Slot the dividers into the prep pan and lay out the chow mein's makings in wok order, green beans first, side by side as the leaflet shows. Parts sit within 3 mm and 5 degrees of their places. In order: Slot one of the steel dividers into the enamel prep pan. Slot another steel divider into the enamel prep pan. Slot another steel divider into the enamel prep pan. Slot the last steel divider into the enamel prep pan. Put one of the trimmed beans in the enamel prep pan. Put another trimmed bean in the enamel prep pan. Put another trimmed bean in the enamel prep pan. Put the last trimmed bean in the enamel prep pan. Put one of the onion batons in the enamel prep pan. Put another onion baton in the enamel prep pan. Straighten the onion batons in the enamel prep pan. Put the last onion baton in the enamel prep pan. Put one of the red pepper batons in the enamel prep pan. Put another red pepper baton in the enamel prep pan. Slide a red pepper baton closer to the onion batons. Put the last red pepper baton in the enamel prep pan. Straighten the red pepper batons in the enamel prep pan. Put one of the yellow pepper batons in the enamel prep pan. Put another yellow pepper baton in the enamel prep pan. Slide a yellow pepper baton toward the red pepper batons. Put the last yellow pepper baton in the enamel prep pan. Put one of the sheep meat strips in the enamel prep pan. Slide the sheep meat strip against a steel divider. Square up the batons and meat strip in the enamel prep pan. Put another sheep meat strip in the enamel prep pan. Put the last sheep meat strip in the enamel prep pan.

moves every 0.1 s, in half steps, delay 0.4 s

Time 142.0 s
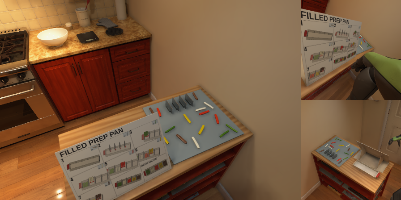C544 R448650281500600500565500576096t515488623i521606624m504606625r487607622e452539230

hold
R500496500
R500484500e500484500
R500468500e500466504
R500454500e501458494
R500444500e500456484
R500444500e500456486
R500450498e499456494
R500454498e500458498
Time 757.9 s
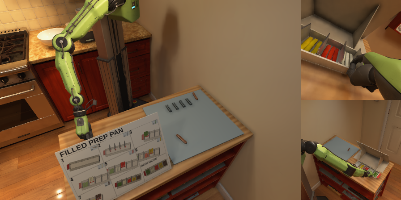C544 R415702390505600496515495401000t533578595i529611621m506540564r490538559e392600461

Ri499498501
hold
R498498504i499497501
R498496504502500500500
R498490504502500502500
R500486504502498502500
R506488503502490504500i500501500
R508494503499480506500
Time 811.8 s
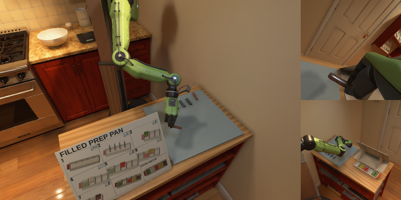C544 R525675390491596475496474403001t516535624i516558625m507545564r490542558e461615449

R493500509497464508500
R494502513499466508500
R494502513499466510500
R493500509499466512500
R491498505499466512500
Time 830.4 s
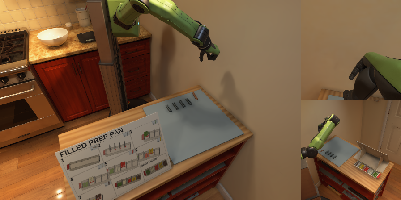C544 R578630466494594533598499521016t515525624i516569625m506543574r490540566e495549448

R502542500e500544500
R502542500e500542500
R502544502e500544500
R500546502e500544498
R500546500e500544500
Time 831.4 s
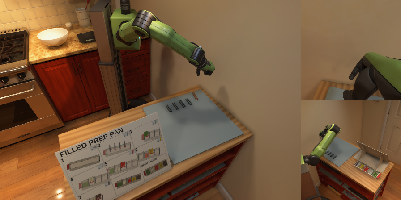C544 R578653466494594533598499521016t515525624i516569625m506543574r490540566e495572448

R502546500e500544500
R502544500e500544500
R502544502e500544500
R502542502e500544500
R500544500e500544500
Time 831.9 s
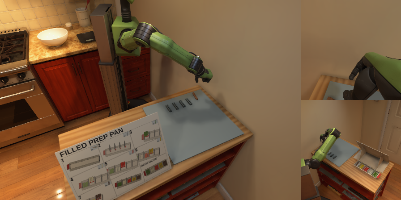C544 R578667466494594533598499521016t515525624i516569625m506543574r490540566e495587448

R500542500e498544500
R500536500e498542500
R502528500e498534502
R500522500e500524500
R500514502e500514500
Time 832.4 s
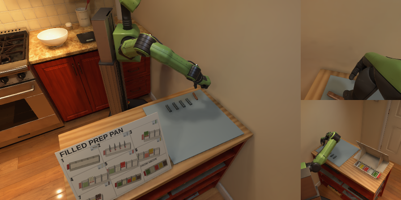C544 R578678466494594533598499521016t515525624i516569625m506543574r490540566e495597448

hold
R500502500
hold
hold
R500512502498502500500
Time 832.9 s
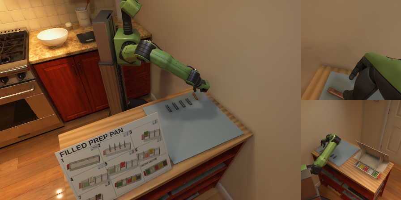C544 R578684466494594533598499522016t515525624i516569625m506543574r490540566e495605448

R500524502496502500500
R500540502494504499500
R500552502490504499500
R500552502488504499500
R498546504488502499500
R498536504490502499500
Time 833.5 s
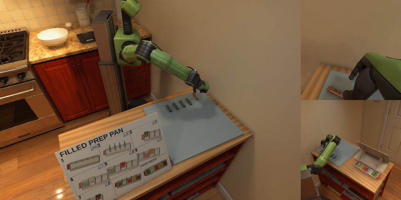C544 R578688466495595531598499520016t515525624i516569625m506543574r490540566e496606448

R498524502492500499500
R500512500
hold
R500502502
hold
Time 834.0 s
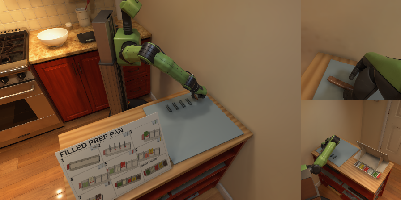C544 R577700466496597522598500518016t515525624i516569625m506543574r490540566e500608449

Rt500504500i499497500
R502502502498498500500i499496500
R502502502496498500500t500505500
R502502502498498500500t500504500i500495500
Rt500504500i501495500
Rt500504500
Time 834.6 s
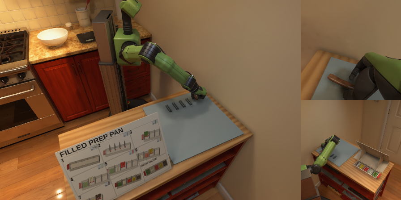C544 R578701466496598520598500519014t515526624i515567625m506543574r490540566e501608449

Rt500505500i500495500
Rt500505500i500495500
Rt500506500i500495500
Rt500506500i501495500
Rt500506499i501495500
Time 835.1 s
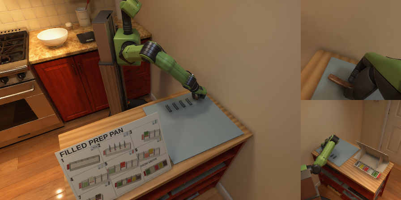C544 R578701467496598519598500519008t515529625i516562625m506543574r490540566e501607450

R500504500i501497499
Rt500509497i501493497m500500497r500501498
Rr500500497
Rt500510497i501492497m500500497
Rm500500497r500500497
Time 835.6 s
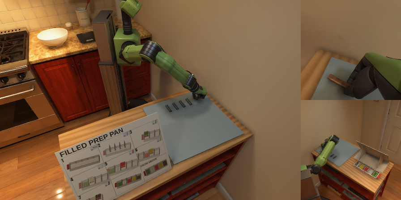C544 R578701467496598519598500519002t515533625i516556626m506543574r490540566e501607450

R500502500
R500492500504500500500i501492498m500500497r500500497
R500480498506498501500
R500462498510498499500t501508498i501493498m500500497r500501498
R500450498512498499500t501506499i501495498
R498448498512498501500
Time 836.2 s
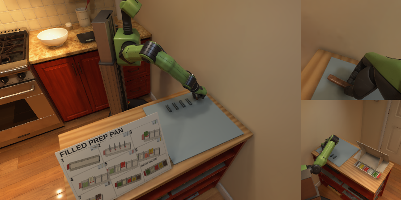C544 R578701467496598519598500519001t515534625i516556625m506543570r490540561e501607450

R500454498512498503500m500500501r500500501
R500466500508498501500
R500478500506498501500
R498486500
hold
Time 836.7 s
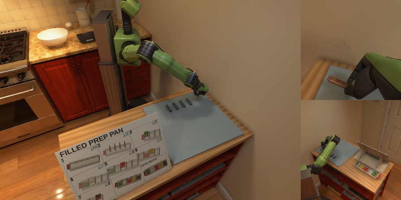C544 R578689466495596529598499521001t515534625i516556626m506544567r490541559e496605449

hold
hold
hold
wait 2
R500502502
Rt502506498
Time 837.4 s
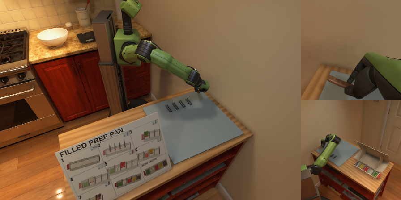C544 R578685467494594532597499522001t515534625i516557626m506544568r490541560e495605449

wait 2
B500500498
B500500489
B500500477
R498498498 B500500464
B500500453
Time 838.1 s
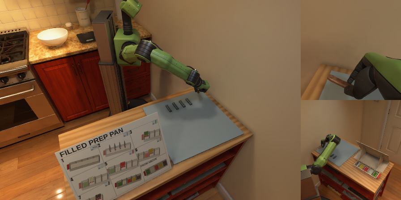C544 R578685467494594532598499522001t516534625i516557626m506544568r490541560e495605449

R498500498 B500500444
B500500437
B500500430
R500500500 B500500426
B500500424
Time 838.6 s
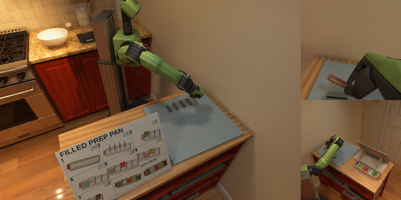C544 R563685449499594533600499508001t516534625i516557626m506544568r490541560e478605443

R500500500 B500500424
B500500426
B500500430
B500500435
B500500443
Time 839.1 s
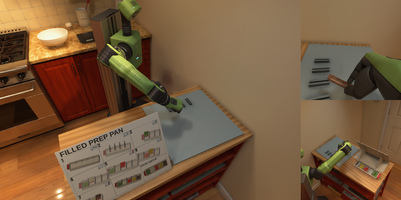C544 R528685421508594532598499480001t516534625i516557626m506544568r490541560e445605440

B500500453
B500500463
R504498502 B500500474
B500500486
R504500502500500502500
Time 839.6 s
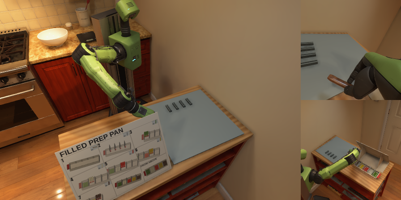C544 R493685407515594529590499457001t516534625i516557626m506544568r490541560e417605444

R502500500
hold
hold
hold
R500498498498496502500
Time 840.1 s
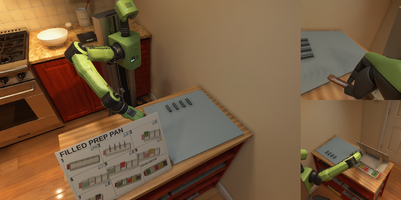C544 R486685405516595528588499453001t516534625i516557626m506544568r490541560e412605446

R498496496496492504500
R497496494491486505500
R495494491489482505500
R491492487485476506500
R486490484485470508500
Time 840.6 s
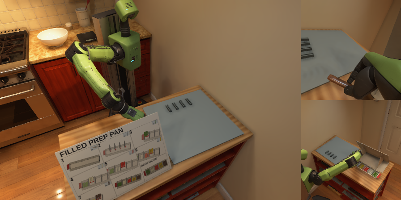C544 R486685405514595527590500456001t516534625i516557626m506544568r490541560e413604446

R482488482485468508500
R480488480485468506500
R478488481487468507500
R478488481487466507500
R478488481487466507500
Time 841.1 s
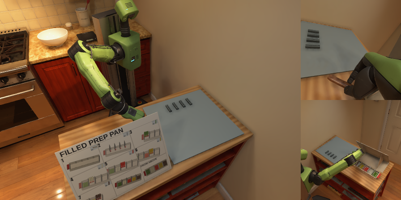C544 R482683400503599517598501479001t516534625i516557626m506544568r490541560e417603446

R478488481489466505500
R478488481489466505500
R478490481489466505500
R480490484490468503500
R481490486492470503500
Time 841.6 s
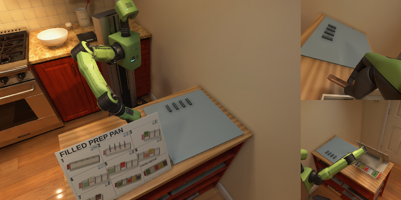C544 R476679395494600504599506510001t516534625i516557626m506544568r490541560e421604445

R483492488494476503500
R489492491494480501500
R493494493496486502500
R494496495498490502500
hold
